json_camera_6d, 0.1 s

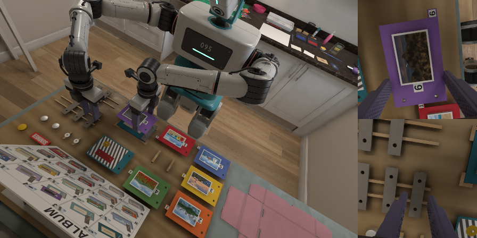R -359 -20 710, -23 57 79, 86 50 -12, 36. L -148 4 722, -23 57 79, 47 -64 61, 95. Camera 684, 23 -58 -78
{"right": {"position": [-0.359, -0.020, 0.710], "rotation": [0.462, -0.649, 0.604, 0.857, 0.503, -0.116], "gripper": 0.036}, "left": {"position": [-0.148, 0.004, 0.722], "rotation": [-0.855, -0.506, 0.119, 0.465, -0.644, 0.608], "gripper": 0.095}}

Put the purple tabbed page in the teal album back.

{"right": {"position": [-0.359, -0.020, 0.710], "rotation": [0.463, -0.649, 0.604, 0.857, 0.503, -0.116], "gripper": 0.036}, "left": {"position": [-0.148, 0.008, 0.728], "rotation": [-0.857, -0.500, 0.126, 0.464, -0.641, 0.611], "gripper": 0.085}}
